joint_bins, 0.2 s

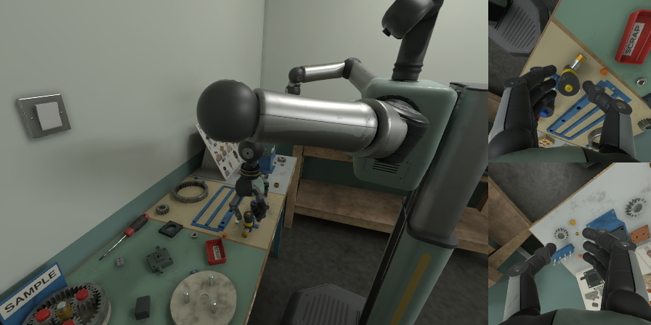R joints 126 60 -125 113 -81 14 67, 471 -363 174, 0 -1 -100, 33 94 -1, 43, tips 0 -31 145, 23 28 146, 0 29 147, -23 29 146. L joints 106 50 -117 130 -73 -1 32, 395 230 77, -1 1 -100, 72 69 0, 42, tips 0 30 145, 23 -29 147, 0 -29 147, -23 -29 147. Torso joints 723. Base. Camera 120 790 553, 43 -80 -42, -88 -48 3

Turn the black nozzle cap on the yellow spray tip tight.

128 128 128 128 128 128 128 86 128 128 128 128 128 128 128 128 128 128 128 128 128 130 129 130 128 127 212 85 128 128 128 128 128 128 128 128 128 128 128 128 127 128 128 128
